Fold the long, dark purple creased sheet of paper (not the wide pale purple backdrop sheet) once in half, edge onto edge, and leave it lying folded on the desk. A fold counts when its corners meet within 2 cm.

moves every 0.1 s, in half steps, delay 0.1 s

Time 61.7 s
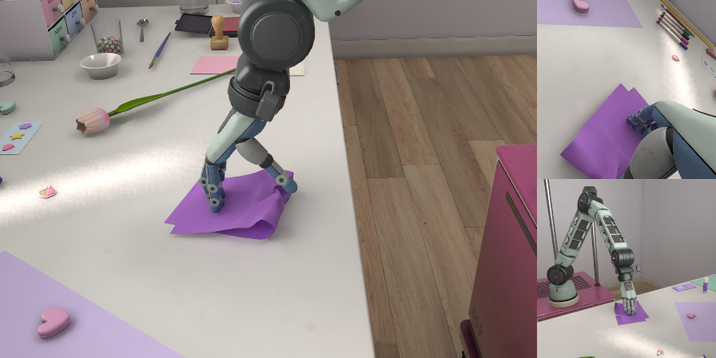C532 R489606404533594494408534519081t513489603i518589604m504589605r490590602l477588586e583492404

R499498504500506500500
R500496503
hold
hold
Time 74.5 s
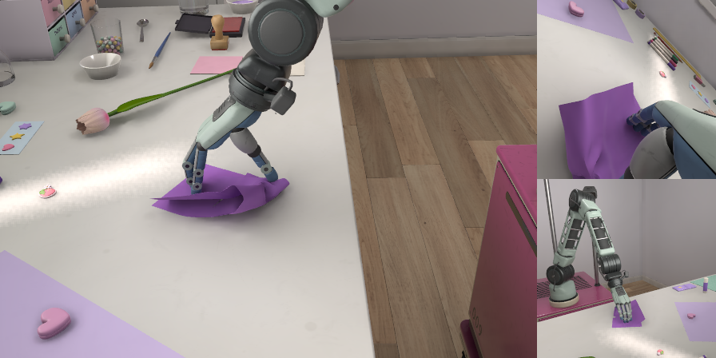C532 R483609415513599500401513499081t513489603i518589604m503590605r490590602l477588586e580489418

R506508500501500514500m501501500
R506508500499500513500
R504506501498500511500
R503506500499500510500
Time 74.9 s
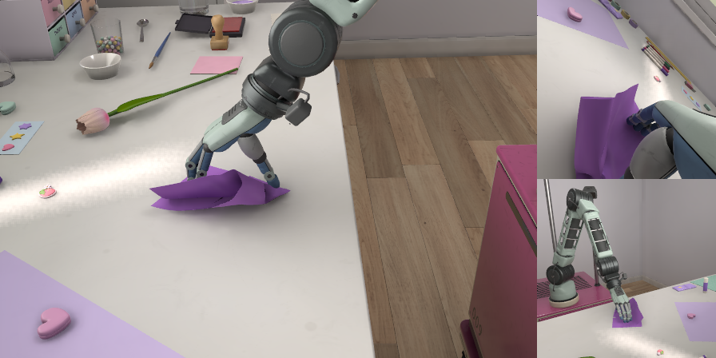C532 R483610416502600500400502499081t512489603i518589604m503591605r490590602l477588586e581488422

R503506500500500508500
R504506498500500506500t501501500
hold
Rm500499500
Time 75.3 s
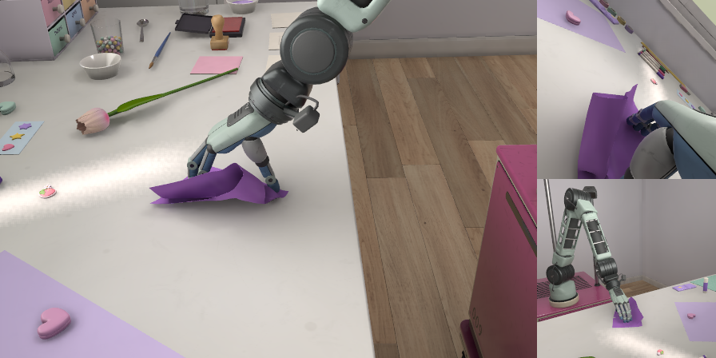C532 R483611416498600500400498499081t512489603i518589604m503591605r490590602l477588586e580487423

Rt501501501m500499501
hold
Rt502502501m500498501
hold
Rt502502500
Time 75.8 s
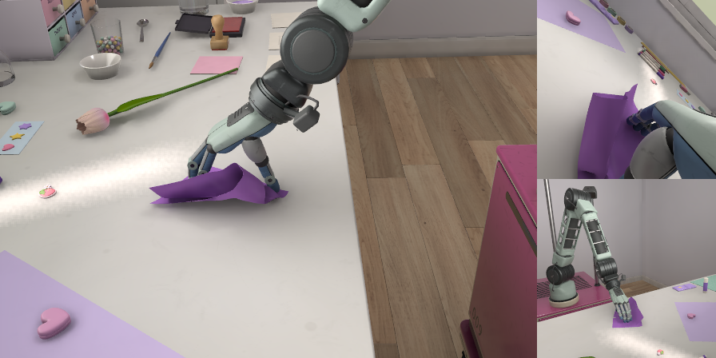C532 R483611416498600500400498499081t512489603i518589604m503591605r490590602l477588586e580487423

hold
Rt502503500m500498500
Rt502503501m501497501
Rt501504501
hold
Rt501506501
Rm500496500
hold
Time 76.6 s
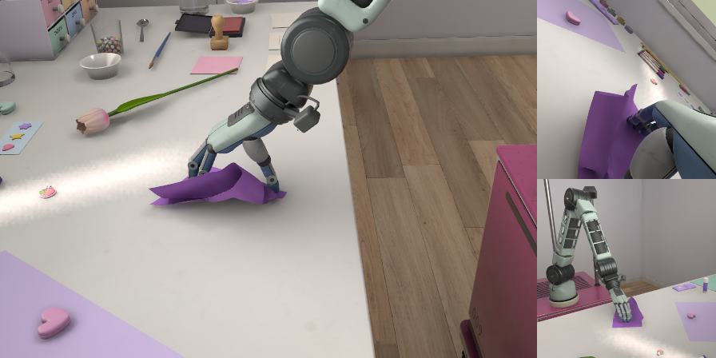C532 R483611416498600500400498499081t513491603i518589604m504591605r490590602l477588586e580487423

Rt501502500
Rm500496501
hold
Rt500501500
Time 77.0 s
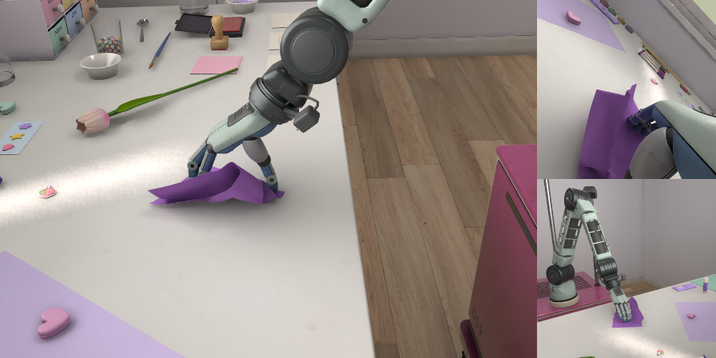C532 R483611415498600500400498499081t514492603i518589604m503590605r490590602l477588586e580487423

hold
Rt500502501
Rt500501500
hold
Rt500502500
Rt500503501
R503502500500500500500
hold
Rt500502501
Rm500497501
R503500500
R503494500
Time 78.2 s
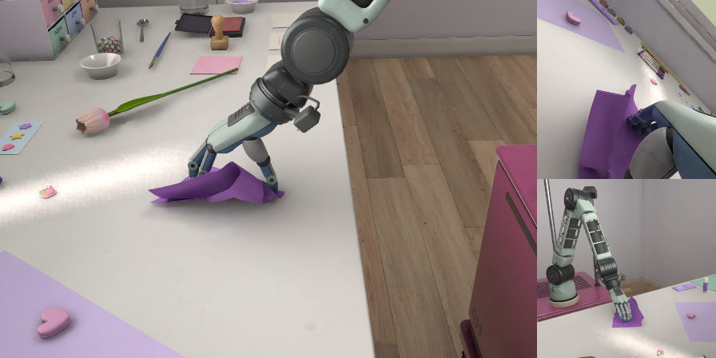C532 R483611415498600500400498499081t513492603i518589604m503589605r490590602l477588586e581487423

R501482501t499501500
R500466500m501500500
R501452499t499497500m500502499
R506444497500494500500t500496500m500503499
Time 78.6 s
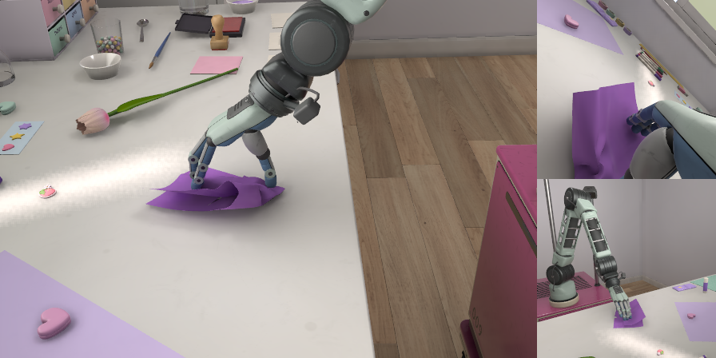C532 R483606415498600500400498499081t513493603i518589604m504587606r490590602l477588586e586486421

R510442495500484500500
R511444494500472500500
R514450491500464500500e520482573
R514466488500460500500e509488560
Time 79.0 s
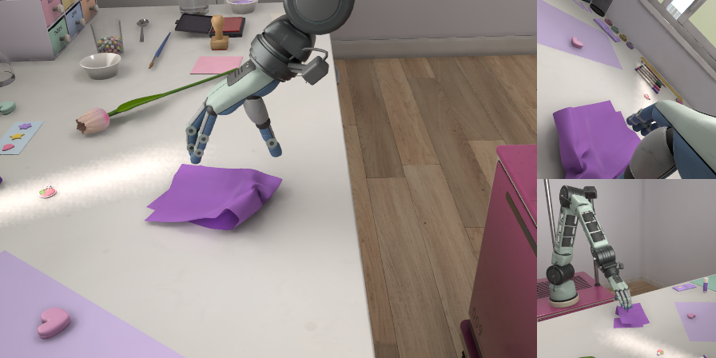C532 R485594414498600500401498484081t513490603i518589604m504589605r490590602l477588586e592481433

R512484487500462500500e499496545
R511492488500460500500e494498538
R514494485500454500500
R515494484499446501500
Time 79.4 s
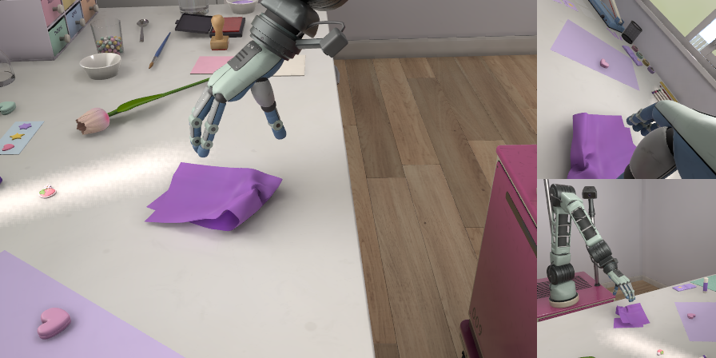C532 R487591411499600500411498455081t513490603i518589604m504590605r490590602l477588586e591481441

R514496485499444501500
R511498485500448500500
R509498487500456500500
R508498491500464500500
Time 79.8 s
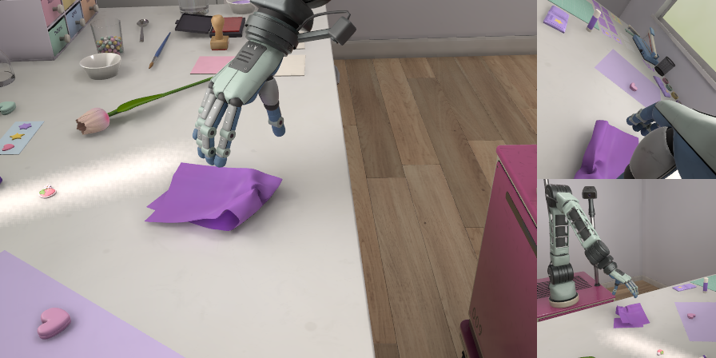C532 R490591408499600498436498423081t513490603i518589604m504590605r490590602l477588586e587482445

R507498495500476500500
R504498496500486500500
hold
R503498500500498500500
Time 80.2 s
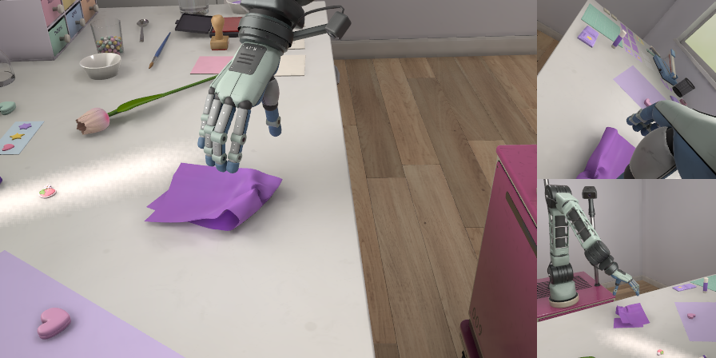C532 R490591407499600498449498414081t513490603i518589604m504590605r490590602l477588586e585483445

hold
hold
R500508492501498501500
R499520486503494503500
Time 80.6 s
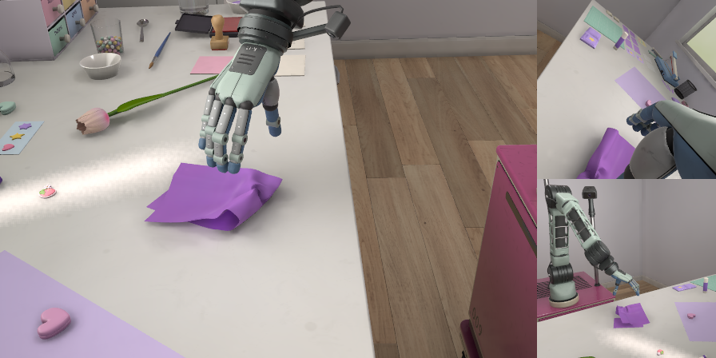C532 R490591407499600498449498414081t513490603i518589604m504590605r490590602l477588586e584483445

R498530490503494503500
R499534499
R499536501
R500532500
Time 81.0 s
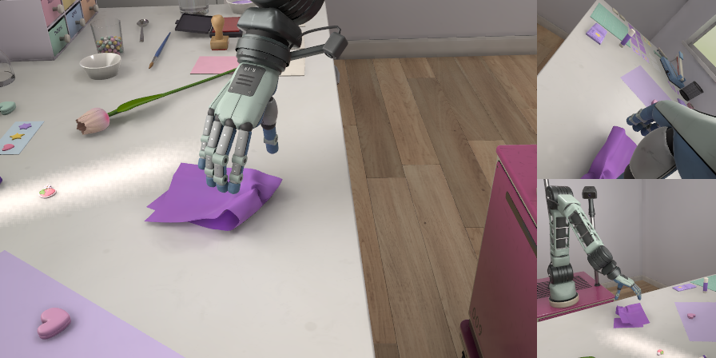C532 R490598405497600500452499412081t513490603i518589604m504590605r490590602l477588586e579485445

R500526500
R500520503500504500500
R500520503500508500500
R500518500500508500500
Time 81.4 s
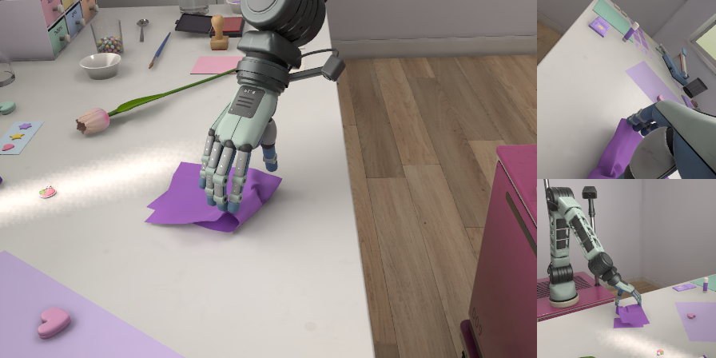C532 R489604405498600500450499413081t513490603i518589604m504590605r490590602l477588586e575487446

R499512499500510500500
R500510500500512500500
R500506500499512501500
R499502501499512501500
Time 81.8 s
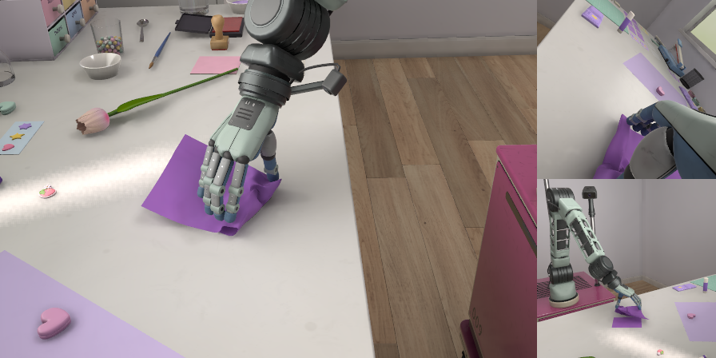C532 R489608406498600500444499417081t513489603i518589604m504590605r490590602l477588586e574487446

R501500501500514500500
R500498500501514501500
R500498500501512501500
R501498499500510500500
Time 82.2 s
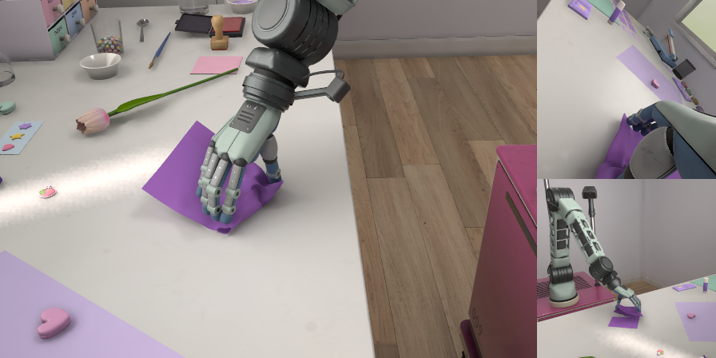C532 R488608406497600500435498424081t513489603i518589604m504590605r490590602l477588586e575487446

hold
hold
hold
hold
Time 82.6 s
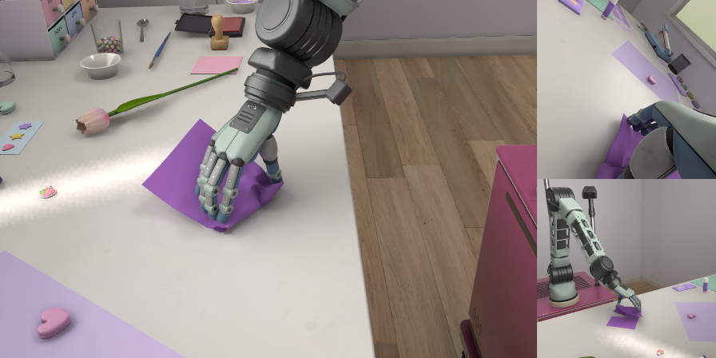C532 R488608406497600500433498426081t513489603i518589604m504590605r490590602l477588586e575486446

hold
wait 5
R501490501t500505501i500492501m500494500r500494500l500496502
R501482501t500512501m500488500r500488500l500491505
R503472500t500511501i500493501m500488500r500489500l500492504
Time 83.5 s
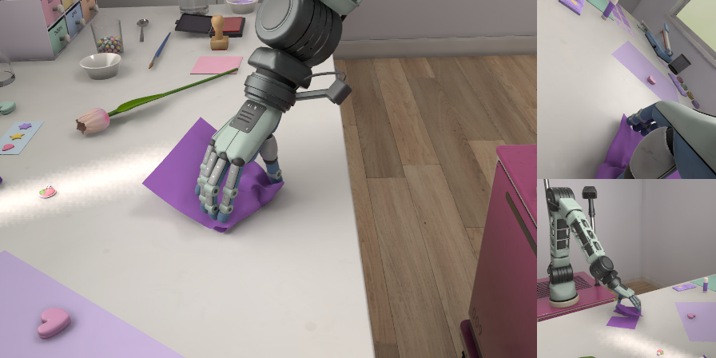C532 R488607406497600500433498426081t513492604i518585605m504587605r490587602l477586587e577486445

R501462499500504500500t500506500i500494500m500495500r500496500
R497452497503518497500i500498500r500494500l500497501
R496448496505532494500t500505500i500496500m500499500r500494500l500495502
R494458495505542491500t500502500r500498500l500499500
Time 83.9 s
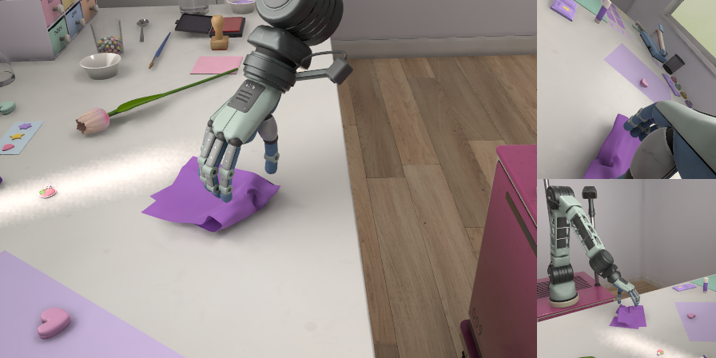C532 R488599405499600502426500432066t513500604i517579605m504579605r490577602l477578590e584483441

R494472495505546488500t500506500i500497500r500497500l500496501
R493480493505548488500t500499500i500499500r500502500l500502499
R493486493505552488500l500501500e515504446
R491492495505556488500e506508449
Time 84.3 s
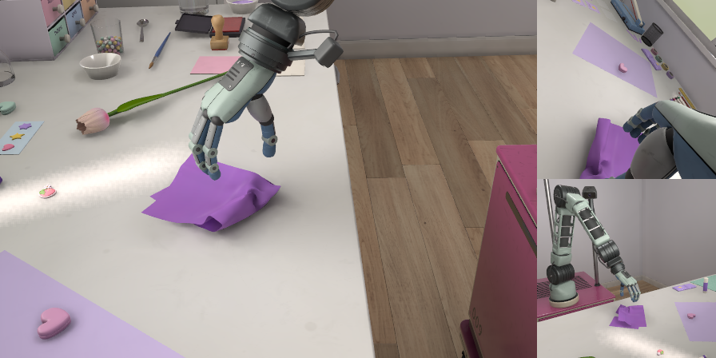C532 R486593404509600504408509462060t513504604i517576605m504577605r490575602l477576591e589483430

R491498498502560489500
R490498496501562487500r500501500l500501500
R490498496501564487500
R490500496499566486500
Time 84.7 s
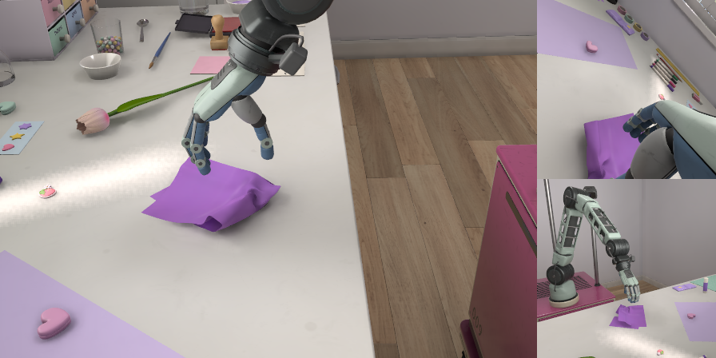C532 R484593403519598499402519506062t513502604i517576605m504577605r490577602l477578591e589486415

R493500496497566486500
R494500497495564487500
R494500497495556490500
R496500499495546493500
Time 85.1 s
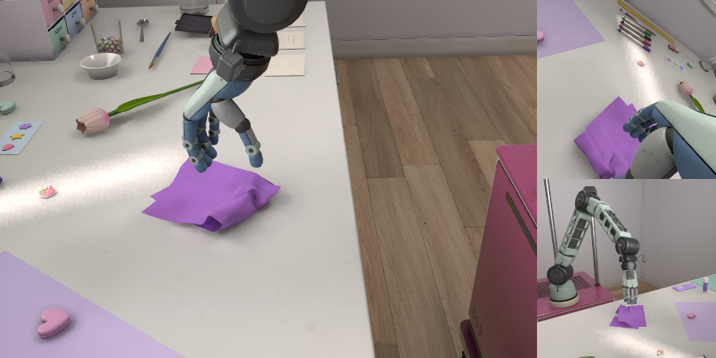C532 R482593402525596485418529550062t513502604i517576605m504577605r490577602l477578591e585492403

R497500500496532496500e492516473
R500500500497520497500
R501500499499510499500
hold
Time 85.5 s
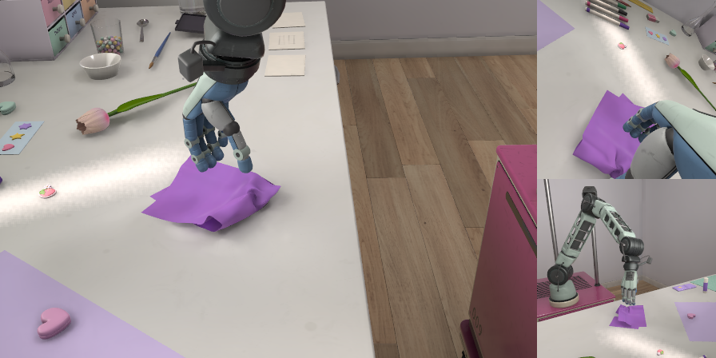C532 R482594402524594477432533566062t513502604i517576605m504577605r490577602l477578591e584494399

R501496501500500500500
hold
R501498501
R501504499
R500510497
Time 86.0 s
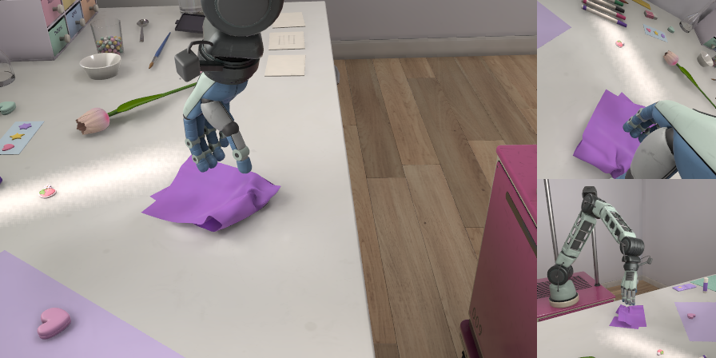C532 R481594402524594477433533566062t513502604i517576605m504577605r490577602l477578591e584495399

R497518494
R495526493
R495530493
R498530496
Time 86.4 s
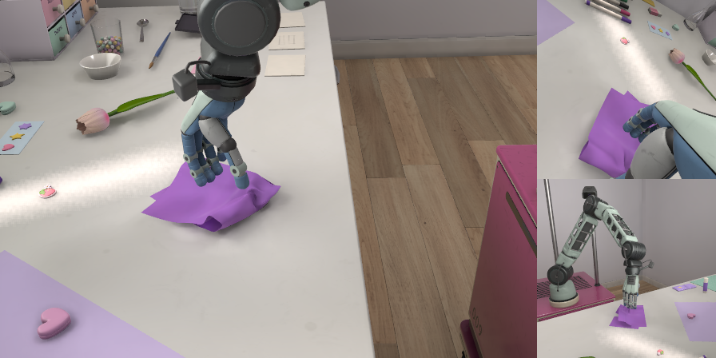C532 R480600400524594477433533566062t513502604i517576605m504577605r490577602l477578591e581497397

R500528497
R500526500
R501520501
R503514500
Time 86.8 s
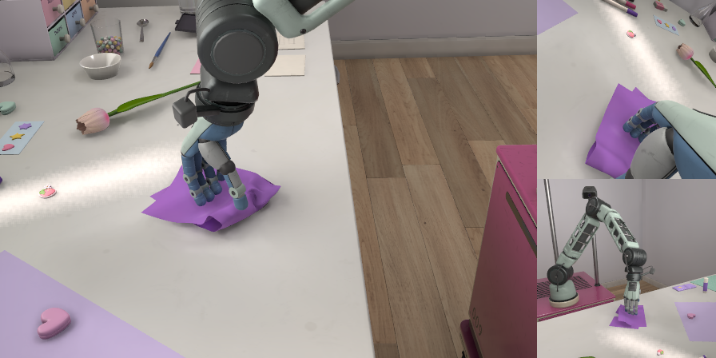C532 R480606400524594477433533566062t513502604i517576605m504577605r490577602l477578591e578499395

R503510500
R501506501
hold
hold
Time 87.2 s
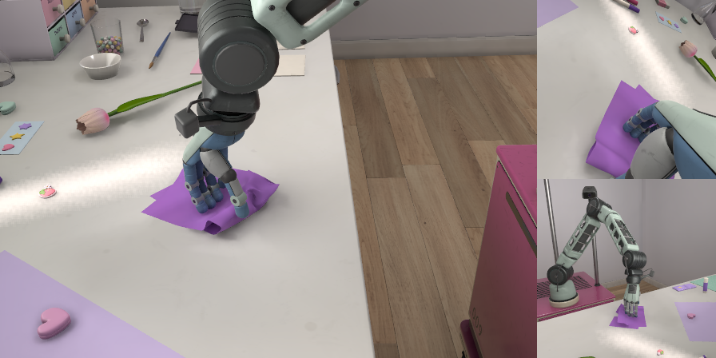C532 R480608400524594477433533566062t513502604i517576605m504577605r490577602l477578591e578500394

Ri500501500
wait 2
R501500501501500501500t500504500i500496500m500496500r500497500l500496501
R501502501503500503500t500505500i500495500m500495500r500496500l500495501
R500502500504500504500t500505500i500495500m500495500r500496500l500495501
R500500500506500505500i500499500m500499500r500493500l500497500
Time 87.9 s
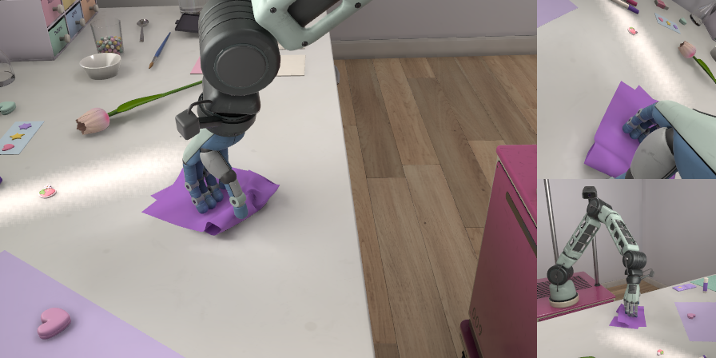C532 R480608400523595479432531567055t513506604i517572605m504573605r490574602l477572593e578500393

R500500503506500505500t500505500i500498500m500499500r500493500l499498499
R501500501505500507500t500502500l499499499
R501500501503500506500t500504500i500497500m500498500r500496500l499499498
R500500503503500503500t500504500i500497500m500497500r500497500l500498499
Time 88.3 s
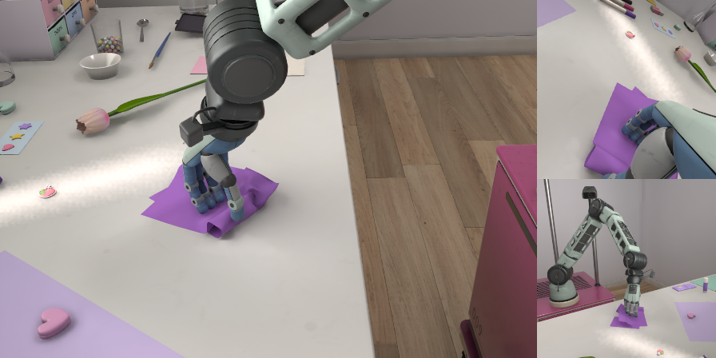C532 R479609400518597482431525568050t513509604i517570605m504572605r490567602l477568592e580501390

Ri500497500
R503498500501500501500m500498500r500498500l500498500
R503498500i500498500m500498500r500497500l500498500
Rl500498500
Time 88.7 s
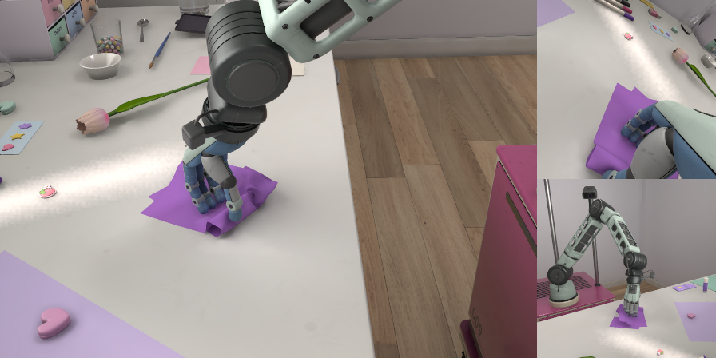C532 R479609401517597484431524568043t513512604i517567605m504569605r490564602l477566592e580502389

Rm500498500l500498500
Ri500499500r500498500l500498500
hold
Rt500503500i500498500m500498500
R501500501503500503500t500504500i500497500l500499500
R500502503506500505500t500504500m500498500r500499500
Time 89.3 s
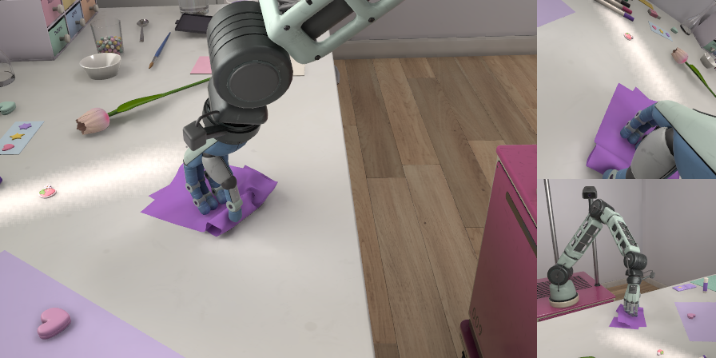C532 R479609401517597485431523568039t513514605i517565605m504566605r490561602l477563592e580502389

R500502503506500508500t500504500i500497500m500498500r500498500l500498500
R501502501509500511500m500498500l500498500
R503504500513500512500r500498500l500497500
R501504499513500515500m500498500r500498500
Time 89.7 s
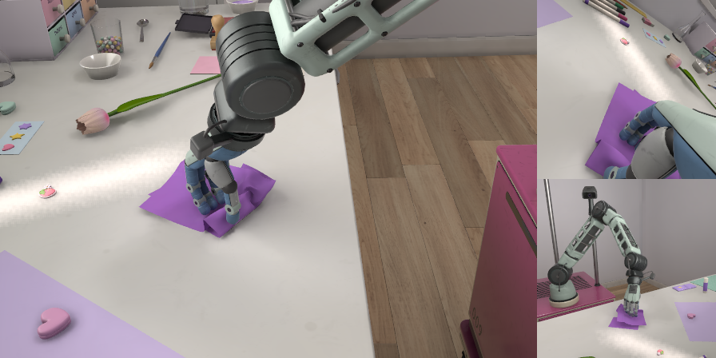C532 R479610401509599492429512570034t513516605i517562605m504564605r490559602l477561592e584505382

R504504498512500514500i500499500r500498500l500498500
R504504498513500512500r500498500
R503502500510500509500l500499500
R503502500506500508500m500499500l500499500
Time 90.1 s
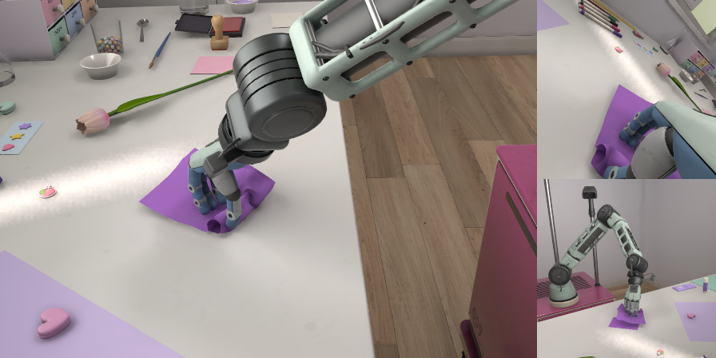C532 R479610401500600501429500570033t513516605i517561605m504562605r490558603l477559592e589510374

R501502501503500506500r500498500
Rl500499500
hold
hold
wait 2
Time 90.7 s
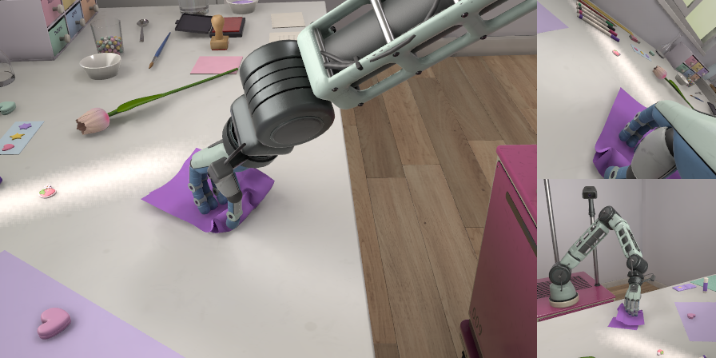C532 R479610401498600502429497570032t512517604i517561605m504562605r490556603l477558592e590511372

R503502500
R501502501t500501500i500501500m500501500r500501500l500501500
R499502504499500499500t500495500i501506500m500506500r500508500l500506501
R497504506497500497500t500489500i500512500m500511500r500511500l500516500
R496504507t500488500i500512500m500512500r500515500l500517499
R497504506500500497500t500488500r500512500
R497504503t500489500i500504500r500508499
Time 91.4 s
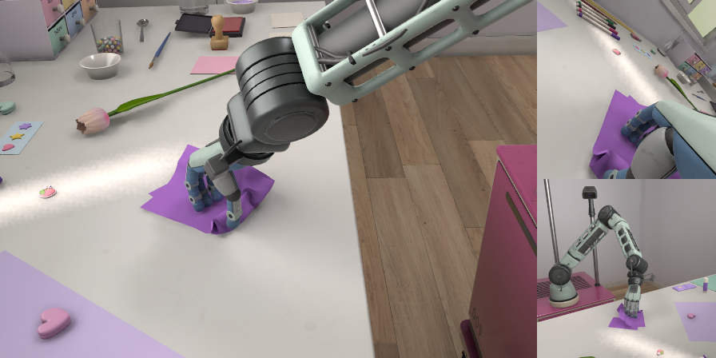C532 R478611402500600501429499570050t512510604i517572605m504572605r490569603l477574592e587510374

R497502503t500490499m500503500r500505499
R497502506502500504500t500493499m500504500
R497500506505500507500t500498500r500501500
R500498503509500508500t500502501m499503501
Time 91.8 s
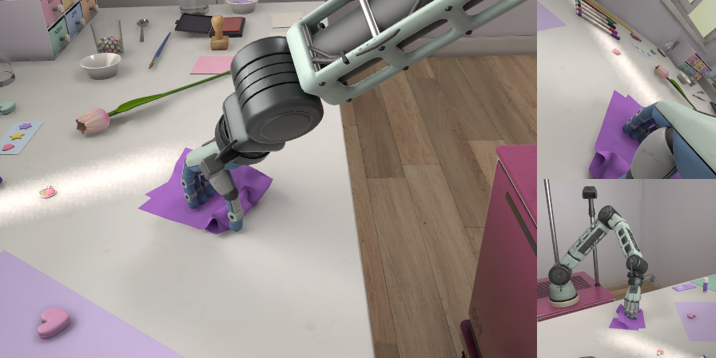C532 R477611403498600502429498570063t513499604i517574605m504575605r490575602l477576591e588511372

R501496501513500512500t500505501m500500501
R503496500518500519500t500507501i500498500m500498500r500494500l500495501
R504496498518500519500t500508501
R504498498518500516500i500498500
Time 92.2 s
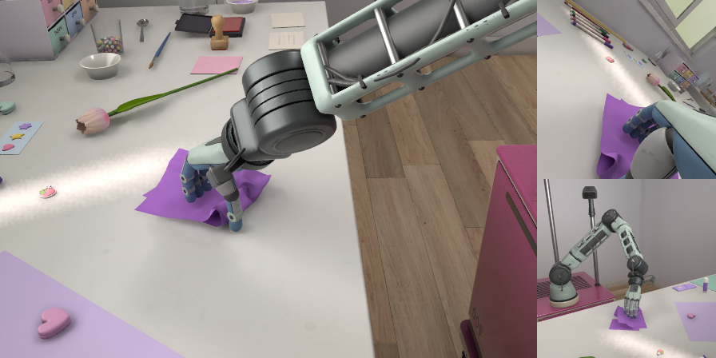C532 R477609403489599512429484569064t512498604i517574605m503575605r490572602l477574592e594519362

R504500501513500512500l500499500
hold
hold
hold
